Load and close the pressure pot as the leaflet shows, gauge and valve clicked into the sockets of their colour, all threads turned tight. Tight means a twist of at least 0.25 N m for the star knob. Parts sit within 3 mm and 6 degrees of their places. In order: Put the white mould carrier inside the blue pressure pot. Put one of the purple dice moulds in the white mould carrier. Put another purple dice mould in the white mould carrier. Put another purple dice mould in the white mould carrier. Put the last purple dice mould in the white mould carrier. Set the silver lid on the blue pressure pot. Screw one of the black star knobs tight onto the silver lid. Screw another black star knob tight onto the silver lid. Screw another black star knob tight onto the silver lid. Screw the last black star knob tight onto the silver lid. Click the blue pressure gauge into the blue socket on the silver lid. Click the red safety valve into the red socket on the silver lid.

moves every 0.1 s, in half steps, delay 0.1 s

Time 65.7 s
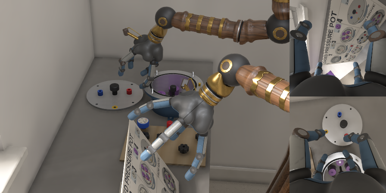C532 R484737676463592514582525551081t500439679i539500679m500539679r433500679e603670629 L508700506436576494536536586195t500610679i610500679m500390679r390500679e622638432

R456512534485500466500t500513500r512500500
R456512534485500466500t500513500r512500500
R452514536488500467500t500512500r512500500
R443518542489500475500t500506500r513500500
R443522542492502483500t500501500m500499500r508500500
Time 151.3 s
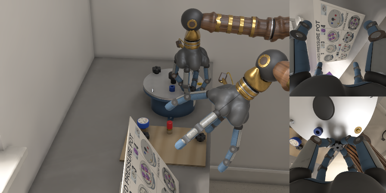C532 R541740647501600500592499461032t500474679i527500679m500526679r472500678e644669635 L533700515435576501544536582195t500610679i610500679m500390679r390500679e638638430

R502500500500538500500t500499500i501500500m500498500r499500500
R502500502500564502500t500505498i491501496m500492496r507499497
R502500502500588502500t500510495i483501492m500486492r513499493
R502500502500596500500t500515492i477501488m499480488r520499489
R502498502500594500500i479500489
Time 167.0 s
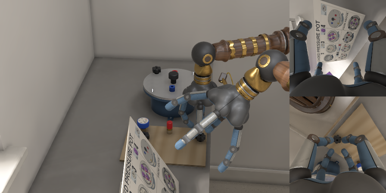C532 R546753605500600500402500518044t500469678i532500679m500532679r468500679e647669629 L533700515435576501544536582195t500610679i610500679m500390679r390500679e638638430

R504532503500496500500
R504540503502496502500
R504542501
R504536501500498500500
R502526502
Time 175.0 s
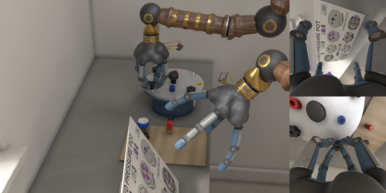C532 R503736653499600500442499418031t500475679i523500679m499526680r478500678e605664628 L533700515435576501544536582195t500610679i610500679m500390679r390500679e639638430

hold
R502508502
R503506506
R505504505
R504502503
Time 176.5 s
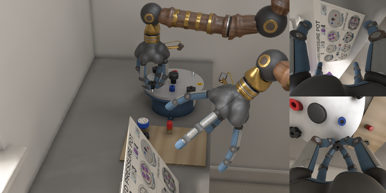C532 R504737653500600500442500418031t500474680i523500679m500526679r478500678e605664628 L533700515435576501544536582195t500610679i610500679m500390679r390500679e638638430

R501502494
R501500496
R500496500
R500498502500500500500
R502502502
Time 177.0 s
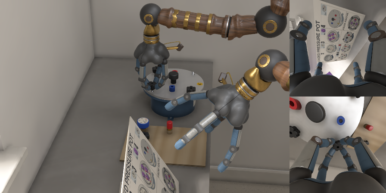C532 R503737652500600500442500418031t500475680i523500679m500526679r478500678e605665628 L533700515435576501544536582195t500610679i610500679m500390679r390500679e638638430

R502504500
R502506500
R502506502
R502506502
R502506500
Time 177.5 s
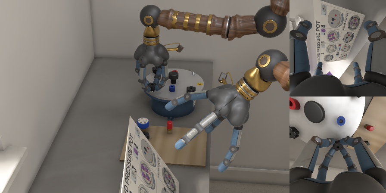C532 R504739652500600500442500418031t500475680i523500679m500526679r478500678e605664628 L533700515435576501544536582195t500610679i610500679m500390679r390500679e639638430

R502506500502500500500
R502504500
R502506500
R502508502
hold
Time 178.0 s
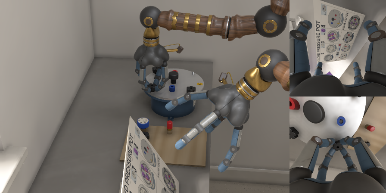C532 R504739652500600501442501418031t500475679i523500679m500526679r478500678e605664628 L533700515435576501544536582195t500610679i610500679m500390679r390500679e638638430

hold
R502506500498500498500
hold
R502506502500500498500
R502500502500500500500
R502500502500500502500
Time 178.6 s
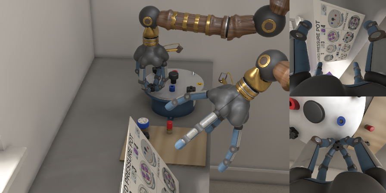C532 R503739652501600500442501418031t500474680i524500679m500526679r478500678e604664628 L533700515435576501544536582195t500610679i610500679m500390679r390500679e638638430

hold
hold
hold
R500500500500522500500
R500500500500548500500
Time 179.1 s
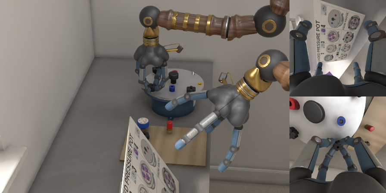C532 R503739652501600500440500420031t500474680i523500679m500526679r478500678e604664628 L533700515435576501544536582195t500610679i610500679m500390679r390500679e639638430

R502500502500570500500
R502500502500588500500
R502500500500596500500
R500500500500596502500
R500500500500598502500
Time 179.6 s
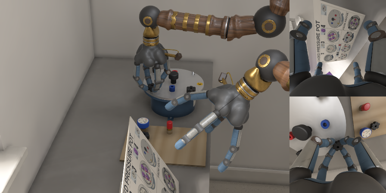C532 R504739652501600499404501474031t500474680i523499679m500526679r478500678e604664627 L533700515435576501544536582195t500610679i610500679m500390679r390500679e638638430

R500500502500598500500t501518491m502478489r516497492
R500500500500598500500
R500500500500598500500
R500500500500598500500
R500500502500598502500
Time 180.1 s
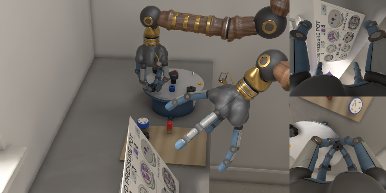C532 R504739652500600500421500562031t500474680i523499679m500525679r477499678e604664625 L533700515435576501544536582195t500610679i610500679m500390679r390500679e638638430

R500500502500598502500
R500500500500598500500
R500500500500596500500
R500500500500596502500
R500500502500598502500
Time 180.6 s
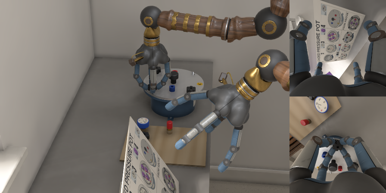C532 R504739652500600500512500599031t500474680i523500679m499526679r477499678e604664622 L533700515435576501544536582195t500610679i610500679m500390679r390500679e638638430

R500500502500598500500
R500500502500598500500e488494481
R500500502500598500500
R500500502500598502500
R500500502500598502500
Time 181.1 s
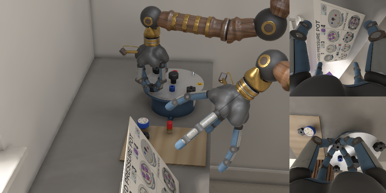C532 R504739652500600500587500549031t500474680i523500679m499526680r477499678e603663619 L533700515435576501544536582195t500610679i610500679m500390679r390500679e639638430

R500500502500588500500
R500500502500568500500
R500500502502544500500
R500500502502520500500
hold
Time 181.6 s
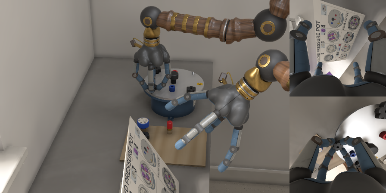C532 R504739652500600501599500489031t500474680i523500679m499526680r477500678e602663616 L533700515435576501544536582195t500610679i610500679m500390679r390500679e639638430

hold
Rt501514493i482499491m502482491r513498493
Rt500506498i493500497m501493497r505499498
R500500502500496500500t500499500i501500500m500501500r499500500
R500500502500490500500t500499500m500501500r499500500
R500502502500476500500t500498500i501500500m500501500r498500500
R502502502500458502500t500498500i502499500m501501500r498500500
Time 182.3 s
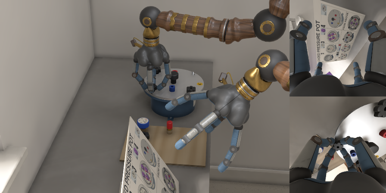C532 R503739652500600501600500492036t500473680i525501680m499528680r475500679e601663617 L533700515435576501544536582195t500610679i610500679m500390679r390500679e639638430

R502500502498432502500t500495499i506499499m501504499r495500499
R502498502500412500500t500497500i506499499r494500500
R502498502500404500500t500498499i505499499m500502499r495501500
R502498502500404500500i501500500
R502498502500402500500t500500499r500501500
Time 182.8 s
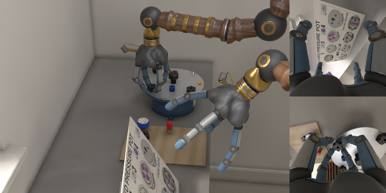C532 R503739652499600501584500554043t500469679i531500679m500532679r469499679e603663619 L533700515435576501544536582195t500610679i610500679m500390679r390500679e639638430

R502500500500402500500r501500500
R502500502498404500500
R502498502498404500500
R502498500500402500500
R502500500500402500500
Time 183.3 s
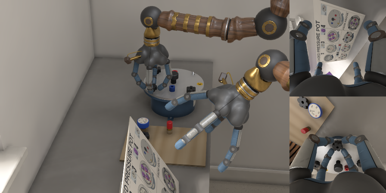C532 R503739652499600500507500600043t500469678i531500679m500531679r469500679e604664623 L533700515435576501544536582195t500610679i610500679m500390679r390500679e639638430

R502500502500402500500
R502498502500402500500
R502498502500404500500
R502498502500404500500
R502500500500402500500
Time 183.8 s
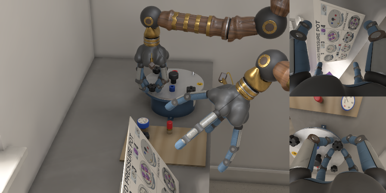C532 R504739652500600500418500558043t500469678i531500679m500531679r469500679e605664626 L533700515435576501544536582195t500610679i610500679m500390679r390500679e639638430

R500500500500402500500
R500498502500402500500
R502498502500402500500
R502498500500404500500
R502498500500404500500
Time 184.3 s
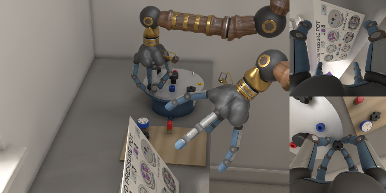C532 R504739652500600500405500468043t500469678i531500679m500531679r469500679e605664628 L533700515435576501544536582195t500610679i610500679m500390679r390500679e639638430

R502498500500402500500
R502500502500402500500
R502500502500404500500
R502498502500404500500
R502498500500402500500
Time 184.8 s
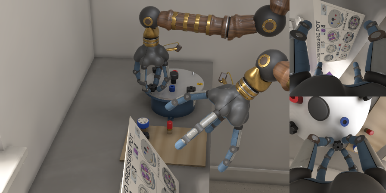C532 R504739652501600500469500405043t500469678i531500679m500531679r469500679e605664630 L533700515435576501544536582195t500610679i610500679m500390679r390500679e639638430

R502498500500402500500
R502500500500402500500
R502500500500402502500
R502498502500404502500
R502498500500410500500
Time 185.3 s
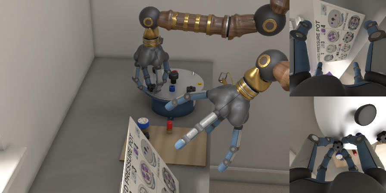C532 R503740652501600501551500414043t500469678i531500679m500531679r469500679e606664631 L533700515435576501544536582195t500610679i610500679m500390679r390500679e639638430

R502498500500428500500
R502498500500452500500
R502498502500478500500
hold
hold
